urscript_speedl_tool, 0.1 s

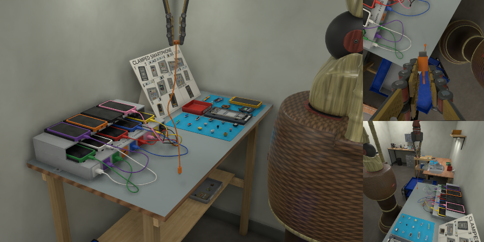R -14 195 1036, 1 100 0, 100 -1 0, 15. Base. Camera 662, 0 40 91, 100 -1 0

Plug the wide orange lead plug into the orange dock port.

speedl(in_tool([0.000, 0.000, 0.000, 0.00, 0.00, 0.00]), a=5)
rq_move(254)
set_base([0.000, 0.000, 0.00])
